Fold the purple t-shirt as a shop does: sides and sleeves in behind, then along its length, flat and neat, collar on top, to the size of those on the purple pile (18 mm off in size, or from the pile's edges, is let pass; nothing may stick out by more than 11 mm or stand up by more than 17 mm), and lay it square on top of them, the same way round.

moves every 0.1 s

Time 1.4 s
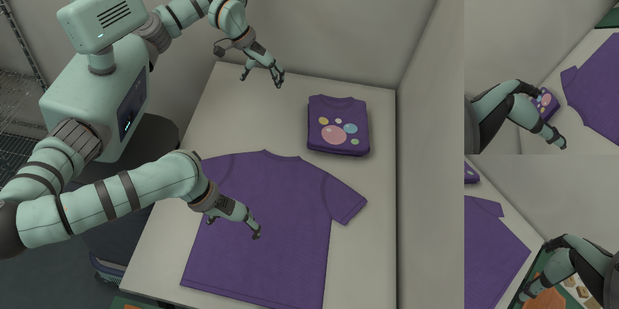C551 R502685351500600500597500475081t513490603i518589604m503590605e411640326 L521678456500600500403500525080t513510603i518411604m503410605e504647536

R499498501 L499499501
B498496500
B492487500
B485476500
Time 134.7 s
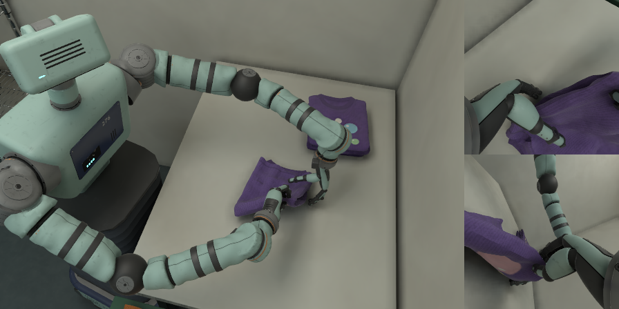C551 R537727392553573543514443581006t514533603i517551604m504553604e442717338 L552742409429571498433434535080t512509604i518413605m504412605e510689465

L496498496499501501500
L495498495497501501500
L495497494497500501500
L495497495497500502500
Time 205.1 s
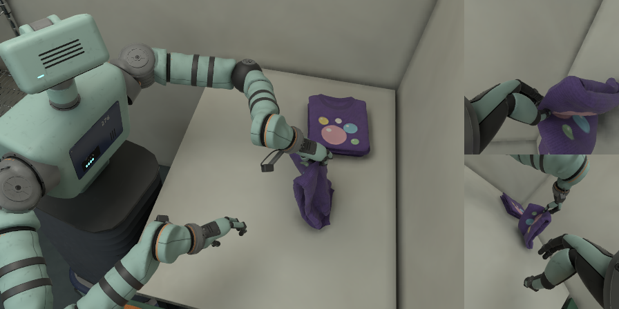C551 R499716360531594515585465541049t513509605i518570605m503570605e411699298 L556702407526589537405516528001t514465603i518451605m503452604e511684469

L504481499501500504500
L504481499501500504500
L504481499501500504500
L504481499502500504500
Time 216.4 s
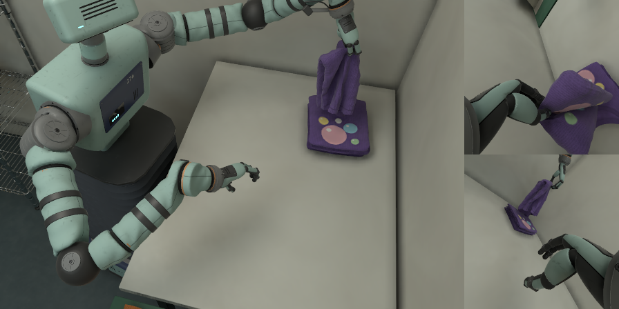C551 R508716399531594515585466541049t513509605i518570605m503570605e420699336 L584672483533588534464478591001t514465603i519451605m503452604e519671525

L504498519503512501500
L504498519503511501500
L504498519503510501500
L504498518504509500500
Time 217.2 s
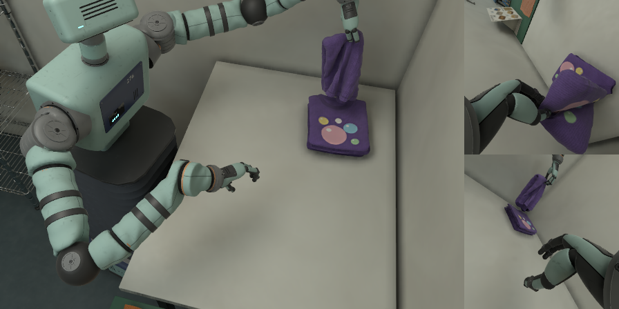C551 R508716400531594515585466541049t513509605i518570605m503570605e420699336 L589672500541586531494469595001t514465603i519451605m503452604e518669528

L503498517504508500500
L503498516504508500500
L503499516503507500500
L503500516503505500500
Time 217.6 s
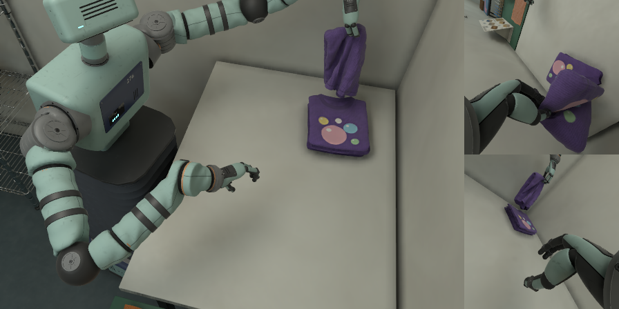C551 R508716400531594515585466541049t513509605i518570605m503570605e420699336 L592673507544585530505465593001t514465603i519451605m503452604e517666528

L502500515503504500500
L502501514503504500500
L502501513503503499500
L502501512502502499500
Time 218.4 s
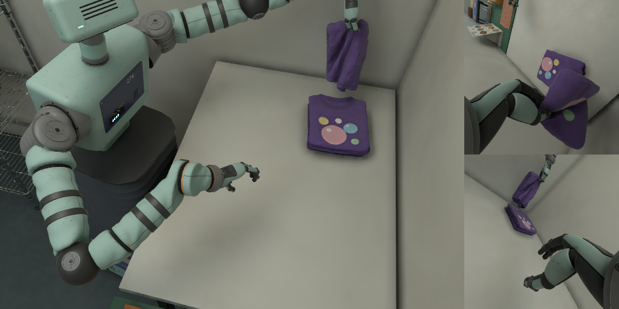C551 R508716400531594515585466541049t513509605i518570605m503570605e420699336 L596675518547583531513459590001t514465603i519451605m503452604e517662527

L499500506
L498499503
L498498501
hold
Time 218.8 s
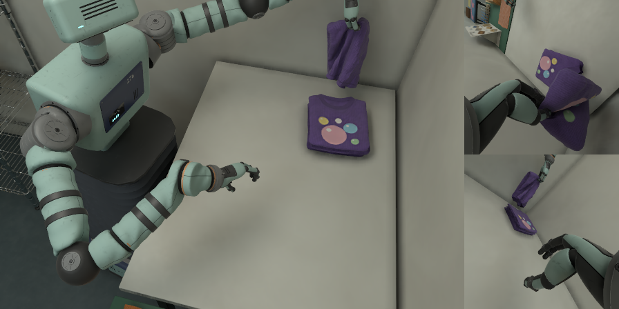C551 R508716400531594515585466541049t513509605i518570605m503570605e420699336 L596676520547582532513458590001t514465603i519451605m503452604e517662527

hold
hold
L497498499500501500500
hold
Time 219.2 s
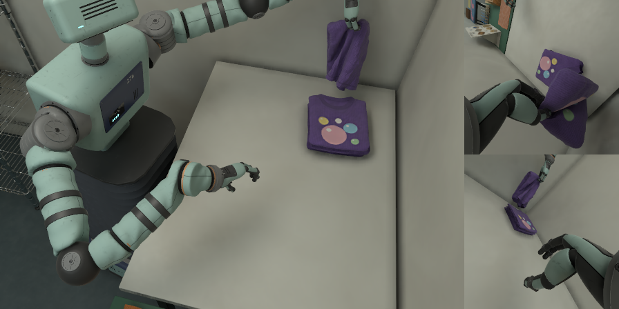C551 R508716400531594515585466541049t513509605i518570605m503570605e420699336 L596676519548582531513458590001t514465603i519451605m503452604e517662527

hold
hold
hold
hold
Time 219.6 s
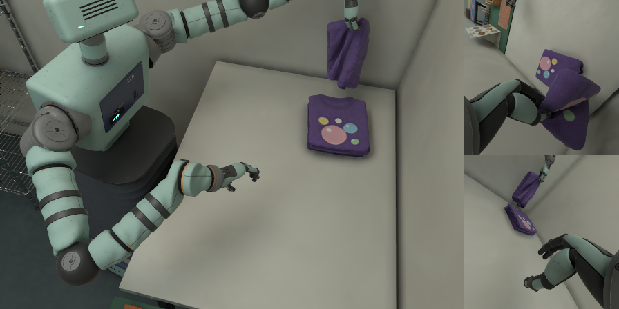C551 R508716400531594515585466541049t513509605i518570605m503570605e420699336 L596676519548582531513458590001t514465603i519451605m503452604e517662527

L496498499
hold
hold
L497498499
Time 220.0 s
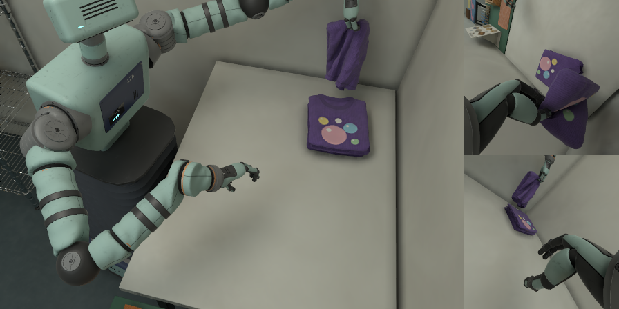C551 R508716400531594515585466541049t513509605i518570605m503570605e420699336 L596676519548582531513458590001t514465603i519451605m503452604e517662527

hold
hold
hold
hold
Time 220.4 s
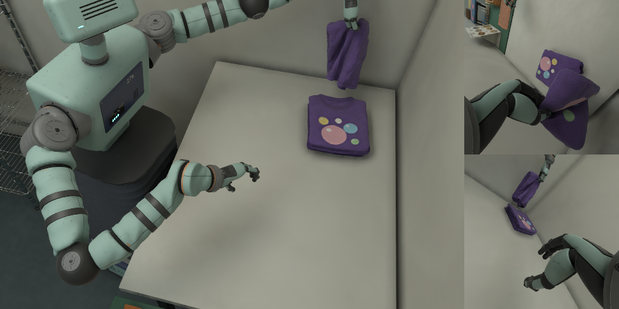C551 R508716400531594515585466541049t513509605i518570605m503570605e420699336 L596676519548582531513458590001t514465603i519451605m503452604e517663527

hold
hold
hold
hold
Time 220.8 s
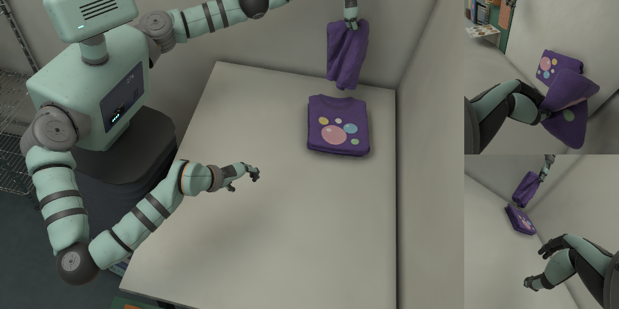C551 R508716400531594515585466541049t513509605i518570605m503570605e420699336 L596676519548582531513458590001t514465603i519451605m503452604e517663527

hold
hold
hold
L497502500
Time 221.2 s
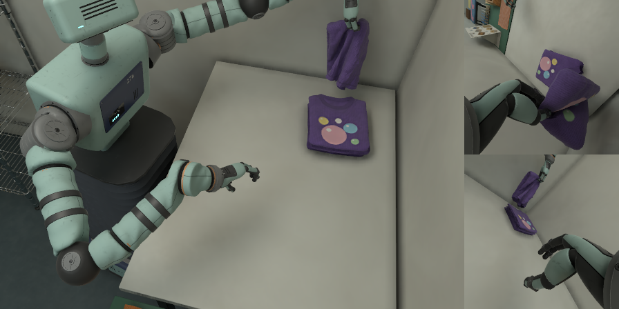C551 R508716400531594515585466541049t513509605i518570605m503570605e420699336 L596676519548582531513458590001t514465603i519451605m503452604e517662527

L497506500
L497507500499500500500
L498507500
L498508500
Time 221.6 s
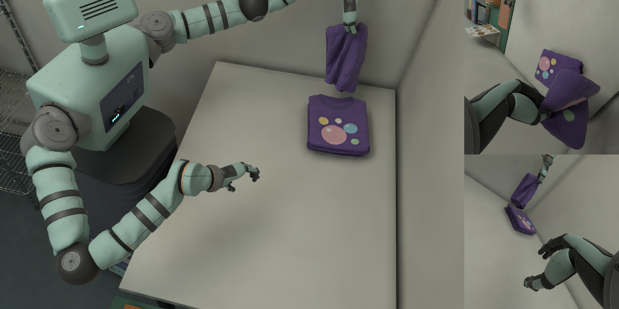C551 R508716400531594515585466541049t513509605i518570605m503570605e420699336 L596680519548582531513459590001t514465603i519451605m503452604e517666530

L497508500499500501500
L497509500
L497509500499499500500
L497509500
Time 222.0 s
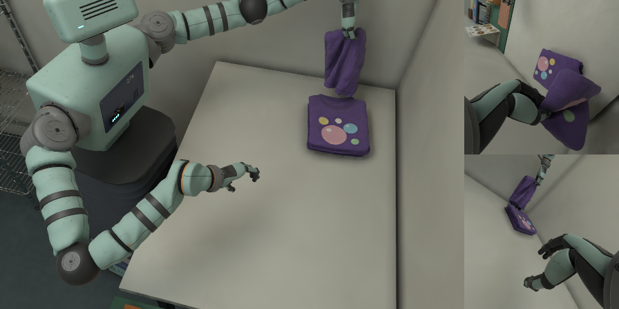C551 R508716400531594515585466541049t513509605i518570605m503570605e420699336 L596685519547583530513460591001t514465603i519451605m503452604e517670532

L497509499499500500500
L497509495
L497509491
L496509489
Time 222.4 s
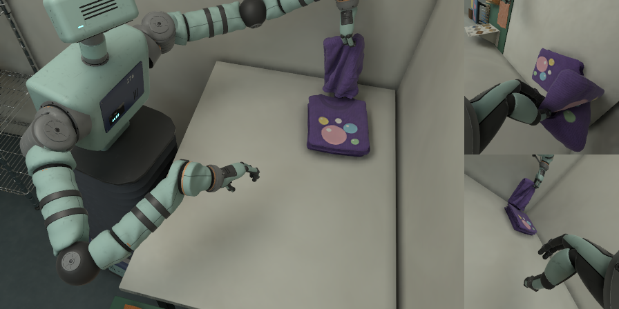C551 R508716400531594515585466541049t513509605i518570605m503570605e420699336 L595690517547583529513461591001t514465603i519451605m503452604e517674533

L496507487
L496505486
L496504486501500500500
L495503485
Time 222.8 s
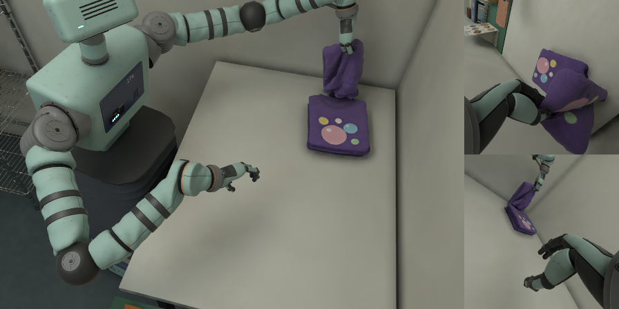C551 R508716400531594515585466541049t513509605i518570605m503570605e420699336 L594693511547583530513460591001t514465603i519451605m503452604e517678533

L495502485
L496502485501501499500
L496503486
L496504487502500500500
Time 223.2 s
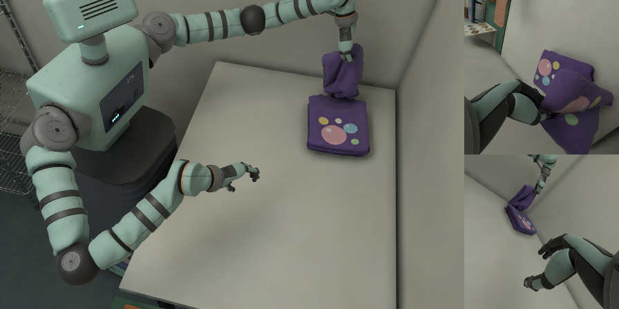C551 R508716400531594515585466541049t513509605i518570605m503570605e420699336 L593695505547582531513458590001t514465603i519451605m503452604e517680532

L496505487502500500500
L496504487502500500500
L496504488503500499500
L497504488
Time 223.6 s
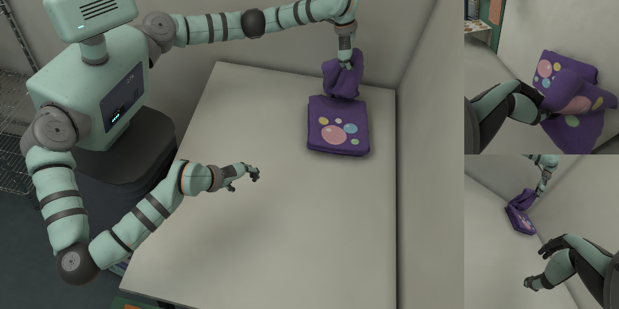C551 R508716400531594515585466541049t513509605i518570605m503570605e420699336 L593697500548581534513455588001t514465603i519451605m503452603e517682530

L497505489502500500500
L496505490503500500500
L496504490503500499500
L497504490502500499500
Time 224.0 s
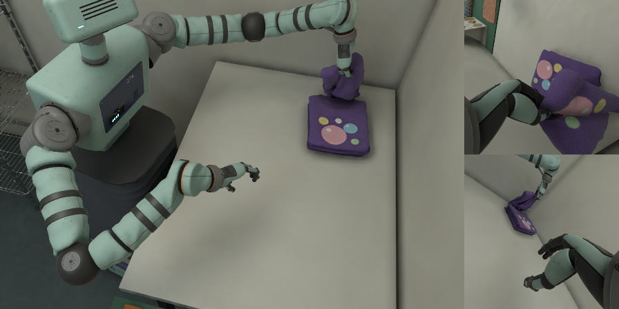C551 R508716400531594515585466541049t513509605i518570605m503570605e420699336 L592700495548579538512451586001t514465603i519451605m503452603e518684528

L497505491502500500500
L497505491503500500500
L497504491503500499500
L497504492503500499500
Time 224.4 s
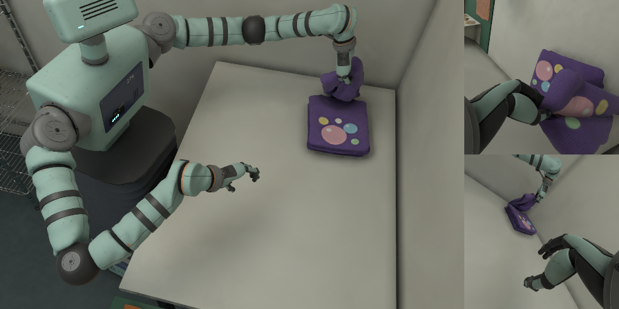C551 R508716399531594515585466541049t513509605i518570605m503570605e420699336 L591703491549577541512448584001t514465603i519451605m503452603e518685525

L497504493
L497504493502500500500
L497504494502500500500
L497504494502500500500
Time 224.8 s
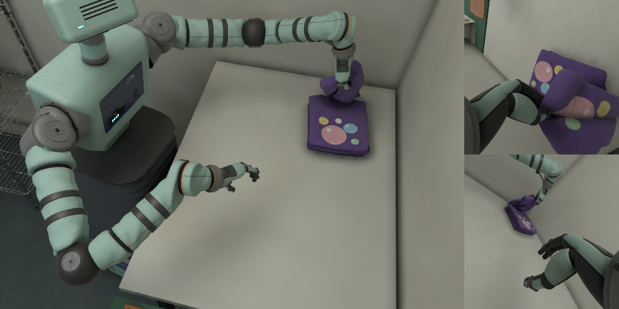C551 R508716400531594515585466541049t513509605i518570605m503570605e420699336 L591705488549576543512445583001t514465603i519451605m503452603e519686523

L497504494502500499500
L498503495502500499500
L498502496
L498500497501501500500
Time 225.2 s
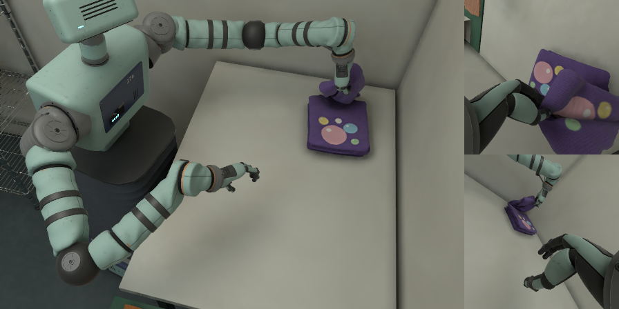C551 R508716399531594515585466541049t513509605i518570605m503570605e420699336 L591708486549574545512443581001t514465603i519451605m503452603e519687522

hold
L498498500500500500500
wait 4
L499498500
L499498501
L499498501
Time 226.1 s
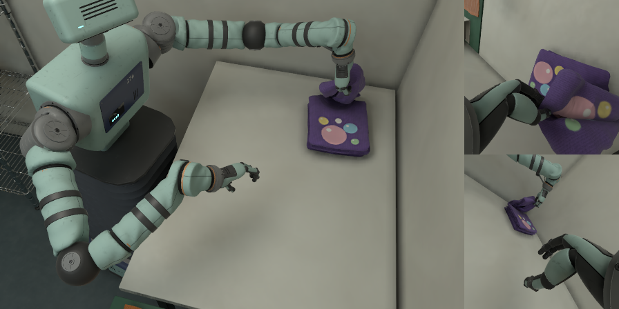C551 R508716399531594515585466541049t513509605i518570605m503570605e420699336 L591708486549574545512443581001t514465603i519451605m503452603e519687522

hold
hold
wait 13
L498500497501500500500
L497503494502500500500
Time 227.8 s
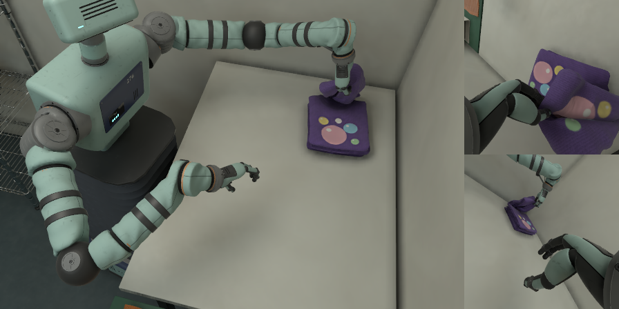C551 R508716400531594515585466541049t513509605i518570605m503570605e420699336 L591708486549574546512442581001t514465603i519451605m503452603e519687521

L497505493503500499500
L497505493503500499500
L497505492503500499500
L497506492503500499500
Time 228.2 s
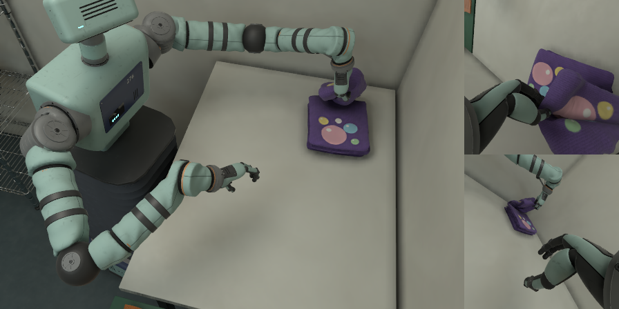C551 R508716399531594515585466541049t513509605i518570605m503570605e420699336 L590711482550571549511438578001t514465603i519451605m503452603e519689519

L497507491503500500500
L497507491503500500500
L497507491504500499500
L496508491504500499500
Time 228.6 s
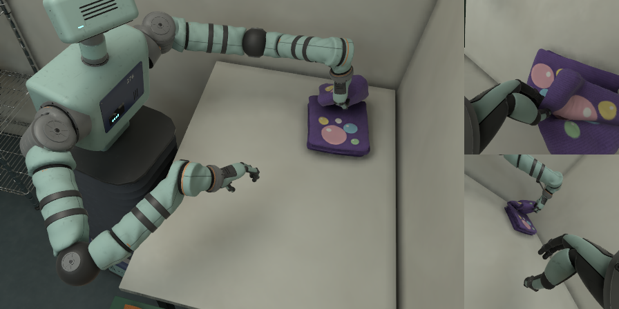C551 R508716399531594515585466541049t513509605i518570605m503570605e420699336 L590715478550568553511434575001t514465603i519451605m503452603e519690515

L496508491504500499500
L497508490504500499500
L497508491505500499500
L497509491505500499500
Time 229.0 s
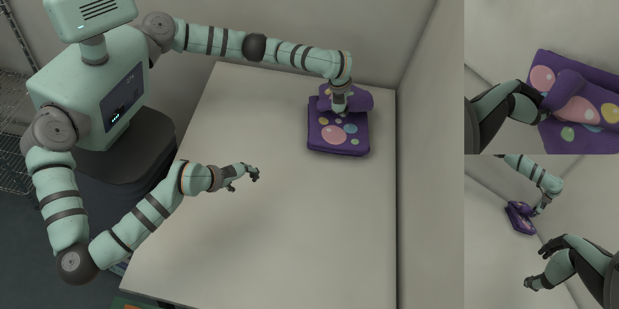C551 R508716399531594515585466541049t513509605i518570605m503570605e420699336 L589719475551564557510429570001t514465603i519452605m503452603e519692511

L497508491504500499500
L497508491504500499500
L497508491504501500500
L497507492504501500500
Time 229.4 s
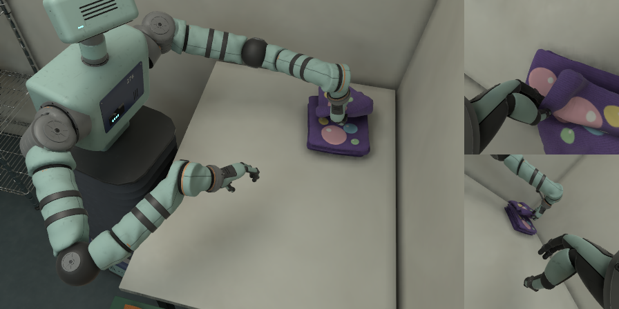C551 R508716399531594515585466541049t513509605i518570605m503570605e420699336 L589724471552560561510425565001t514465603i519452605m503452603e519693506

L497507493504500499500
L497507494504500499500
L497507493503500499500
L497505494503500499500
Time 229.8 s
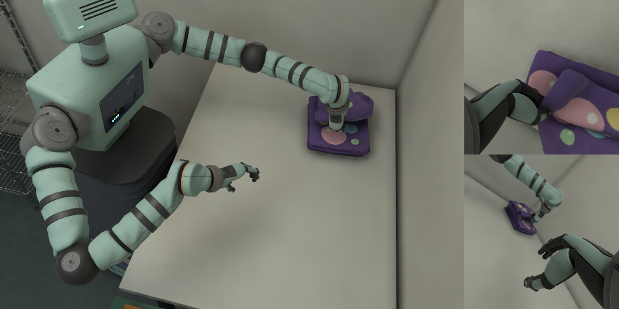C551 R508716399531594515585466541049t513509605i518570605m503570605e420699336 L588727467552556565509421561001t514465603i519452605m503452603e518694502

L497505494503500500500
L498504495502500500500
L498501498
hold
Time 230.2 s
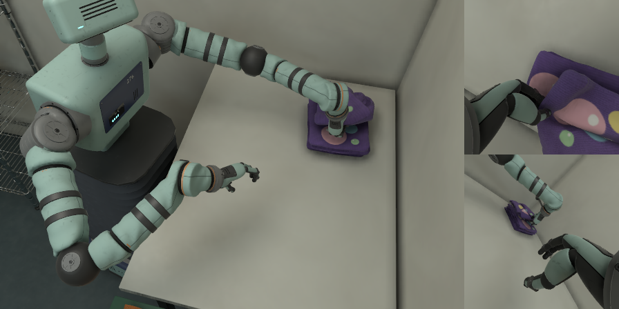C551 R508717399531594515585465541049t513509605i518570605m503570605e420699336 L588730465552553566509419558001t514465603i519452605m503452603e518694499

hold
hold
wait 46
Rt500499500m500501500 L498499500
R501499503499499499500 L497499497
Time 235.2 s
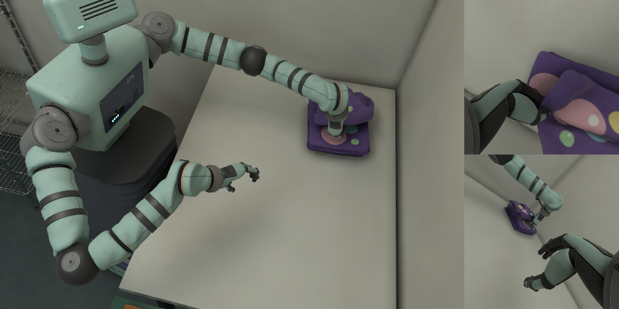C551 R508716400531594515584465541049t513508605i518570605m503571605e420699336 L588730465552554566509419558001t514465603i519452605m503452603e518694499

R503500505499498498500i500501500 L496499494
R504500506499498497500 L496499492
R505500507498498496500t500499500m500501500 L496500491
R506501508498497496500 L495500490501501500500
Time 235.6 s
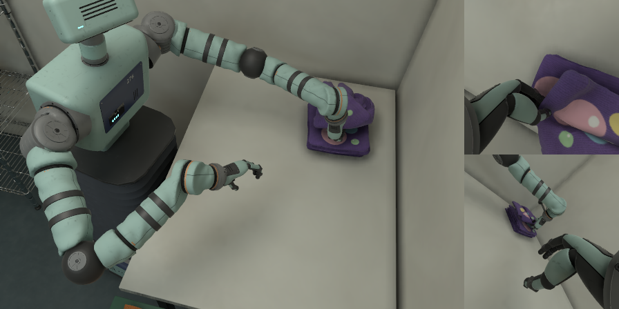C551 R511717402535593514581463545051t513508605i518571605m503571605e422701338 L587730461552553566509419558001t514465603i519452605m503452603e517694496

R506501508498496496500i500501500 L494500489
R507501509497496495500 L494500489
R509501510497496494500t500499500i500501500m500501500 L493500488
R509502511497496494500 L493499487
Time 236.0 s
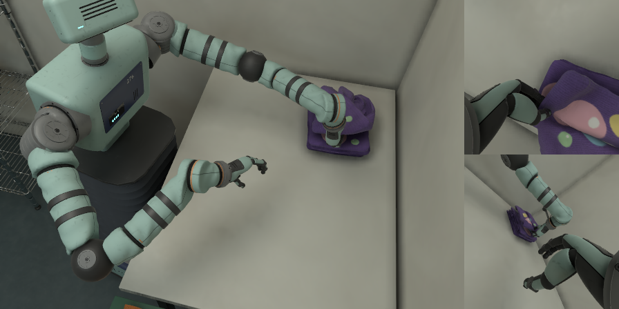C551 R515718406541590513575459551052t513507605i518572605m503572605e425703341 L585731456553553566509419558001t514465603i519452605m503452603e516694492

R509502511497496494500t500498500i500501500m500501500 L492499486
R509502512497495494500m500501500 L492500486500501499500
R510502512497495494500i500502500m500501500 L492499486
R510502512497495494500m500501500 L492499486500501500500
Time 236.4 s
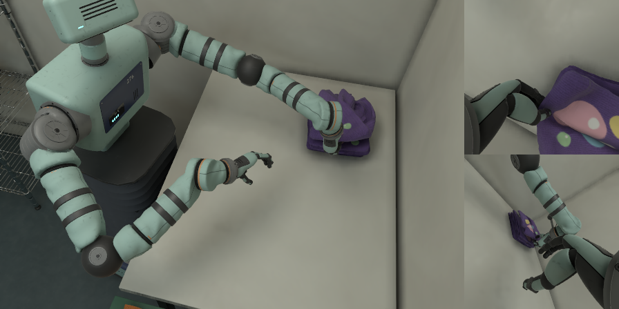C551 R520720411548587512567455558055t513506605i518573605m503573605e429706344 L582731449554552566509419557001t514465603i519452605m503452603e515694487

R510502512497495493500t500499500m500501500 L492499487
R510502511497495493500m500501500 L491499487499501500500
R509502511497496494500t500498500i500501500m500501500 L491499487
R509501512497496495500 L491499488500501500500
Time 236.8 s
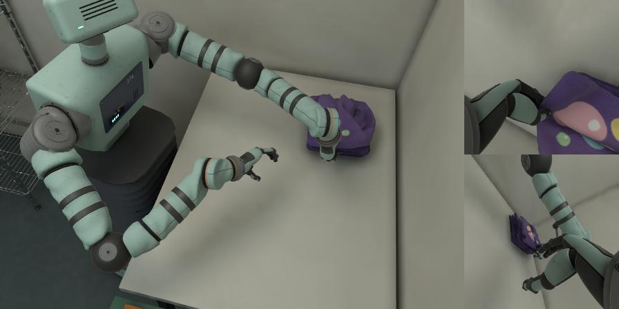C551 R525721415554583512560452564056t513505605i518574605m503574605e433709348 L580732444555553565510419558001t514465603i519452605m503452603e514693483

R509502510497496495500m500501500 L491498489
R508501510497496495500 L491498490500501500500
R507501509497496495500i500501500m500501500 L492499491
R506501508498497495500 L492499492500501500500
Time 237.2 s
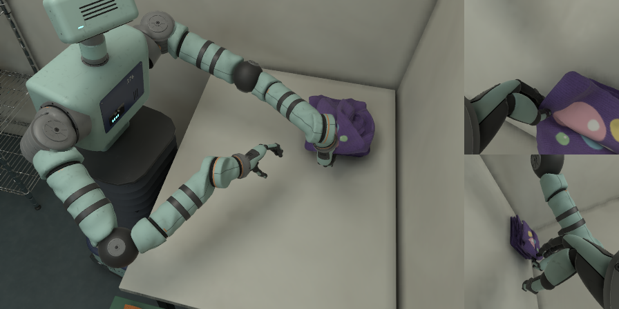C551 R529723420560579512551451571058t513504605i518575605m503575605e436709351 L577732438555553564511419557001t514465603i519452605m503452603e512693479

R505501507498497496500m500501500 L492498492
R504500506498498497500 L493498493
R503500505499498497500 L494498495
L496498498500501500500
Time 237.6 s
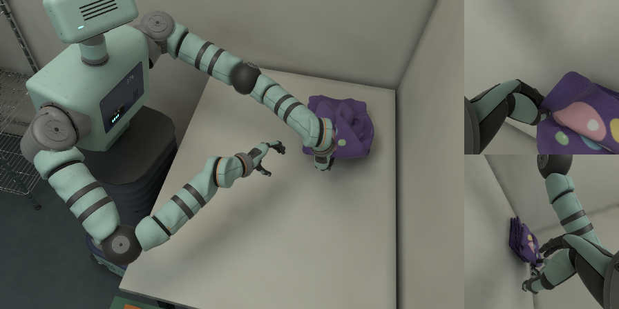C551 R531723422563576512546450573059t513504605i518575605m503575605e438710352 L575732435556553564511419557001t514465603i519452605m503452603e511693477

hold
R499498501
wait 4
L498498502
hold
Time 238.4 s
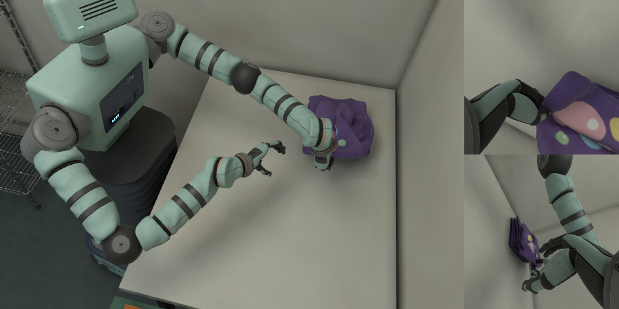C551 R532723422563576512546450573059t513504605i518575605m503575605e438710352 L575732435556553564512419557001t514465603i519452605m503452603e511693477

hold
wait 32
R501498502501499499500 L498495502
R503497503502498498500 L498492503499500500500
R504497505503498497500 L498491503
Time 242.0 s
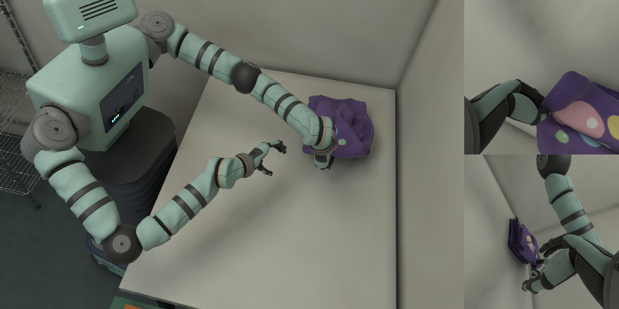C551 R532723422564575514544448573059t513504605i518575605m503576605e439709353 L575731435556553563512419557001t514465603i519452605m503452603e512693478

R505497506503498496500 L498490504498499500500
R506497507504497495500 L499488504
R506496507504496495500 L499487504499500501500
R507497507505496495500 L498486503498500501500
